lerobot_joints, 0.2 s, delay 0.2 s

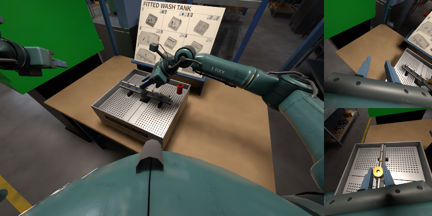R joints 73 29 -75 93 -90 49 -19, 524 44 205, 20 74 -64, 97 -25 1, 26. L joints 39 61 -16 123 -130 85 37, 514 337 309, 78 2 -63, 1 -100 -1, 40. Torso joints 408. Base. Head -4 50. Camera 106 -5 531, 64 -5 -77, -7 -100 0
{"right_j1.pos": 73.2, "right_j2.pos": 28.7, "right_j3.pos": -75.0, "right_j4.pos": 92.5, "right_j5.pos": -90.3, "right_j6.pos": 49.0, "right_j7.pos": -19.0, "right_grip.pos": 23, "left_j1.pos": 39.3, "left_j2.pos": 61.2, "left_j3.pos": -16.3, "left_j4.pos": 123.2, "left_j5.pos": -130.3, "left_j6.pos": 84.7, "left_j7.pos": 36.7, "left_grip.pos": 36, "t1.pos": 407.8, "forward.pos": 0.0, "left.pos": 0.0, "turn_left.pos": 0.0, "pan.pos": -4.1, "tilt.pos": 49.9}

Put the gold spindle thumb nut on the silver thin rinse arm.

{"right_j1.pos": 73.1, "right_j2.pos": 28.7, "right_j3.pos": -75.1, "right_j4.pos": 92.5, "right_j5.pos": -90.4, "right_j6.pos": 48.9, "right_j7.pos": -19.0, "right_grip.pos": 35, "left_j1.pos": 39.4, "left_j2.pos": 61.2, "left_j3.pos": -16.3, "left_j4.pos": 123.2, "left_j5.pos": -130.3, "left_j6.pos": 84.8, "left_j7.pos": 36.7, "left_grip.pos": 36, "t1.pos": 407.7, "forward.pos": 0.1, "left.pos": 0.2, "turn_left.pos": 0.0, "pan.pos": -4.1, "tilt.pos": 49.8}
